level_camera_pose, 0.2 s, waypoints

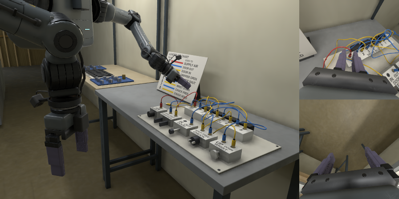R -185 299 478, 0 100 0, 23 0 97, 94. L 206 292 1182, 80 60 -6, -8 1 -100, 22. Base. Camera 456, 0 30 95, 100 -1 0
R454575369500600500523500597094 L552573546580560494492501400022 B500500500

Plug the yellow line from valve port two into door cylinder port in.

L549572552570571489483501401022
